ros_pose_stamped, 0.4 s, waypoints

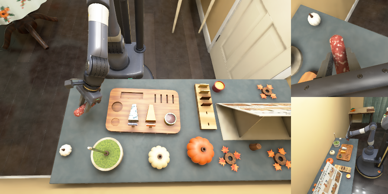R 485 -95 99, 40 -44 -80, -74 -67 0, 32. Base. Camera 724 166 734, -41 3 -91, 1 100 2
pose: {position: {x: 0.4851, y: -0.0946, z: 0.0989}, orientation: {x: 0.867, y: -0.387, z: 0.286, w: 0.126}}
gripper: {position: 0.0319}
base: {forward: 0.0000, left: 0.0000, turn_left: 0.000}

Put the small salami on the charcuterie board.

pose: {position: {x: 0.4747, y: -0.0546, z: 0.1219}, orientation: {x: 0.932, y: -0.187, z: 0.305, w: 0.062}}
gripper: {position: 0.0271}
base: {forward: 0.0001, left: -0.0001, turn_left: 0.000}
